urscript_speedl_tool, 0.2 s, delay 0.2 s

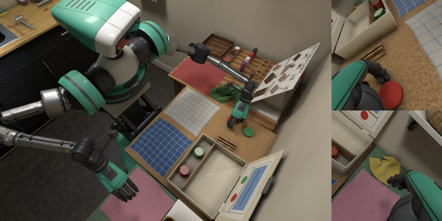R -207 723 153, -1 100 0, 77 1 -64, 96, tips 15 -12 123, 21 106 124, 4 106 125, -13 107 122, -28 104 102. L 318 910 515, 0 100 1, 50 -1 87, 60, tips 15 -10 125, 23 -85 126, 7 -85 125, -10 -40 66, -21 -39 59. Base. Camera 926, -6 84 55, 100 7 0

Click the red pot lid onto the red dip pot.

speedl(in_tool([0.000, 0.000, 0.000, 0.00, 0.00, 0.00]), a=5) # right
rq_move(0) # right
set_thumb([0.000, 0.000, 0.000]) # right
set_index([0.000, 0.000, 0.000]) # right
set_middle([0.000, 0.000, 0.000]) # right
set_ring([0.000, 0.000, 0.000]) # right
set_little([0.000, 0.000, 0.000]) # right
speedl(in_tool([0.001, -0.001, 0.003, 0.00, 0.00, 0.00]), a=5) # left
rq_move(163) # left
set_thumb([0.000, 0.032, 0.000]) # left
set_index([0.001, -0.026, -0.005]) # left
set_middle([0.001, -0.037, 0.001]) # left
set_ring([0.000, 0.000, 0.000]) # left
set_little([0.000, 0.000, 0.000]) # left
set_base([0.000, 0.000, 0.00])
